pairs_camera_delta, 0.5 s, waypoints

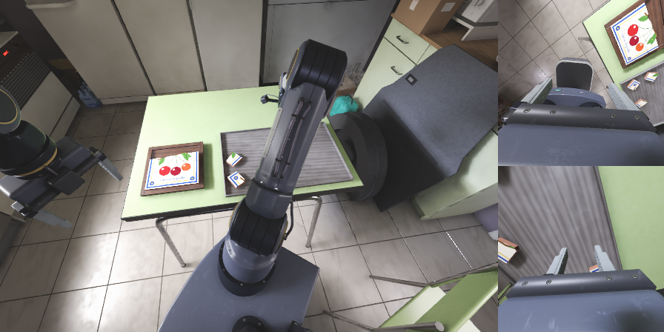R 141 -153 856, -1 57 82, 16 -81 56, 52. L -321 63 403, 0 57 82, 49 -72 49, 110. Base. Head -60 55. Camera 686, 0 -57 -82

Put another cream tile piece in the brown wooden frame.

R: position x=+87 y=-11 z=+26 rotation rx=+0.3 ry=-11.8 rz=-17.6 | L: position x=+0 y=+0 z=+0 rotation rx=+0.1 ry=+0.0 rz=+0.0 | head pan=+0.1 tilt=+0.0
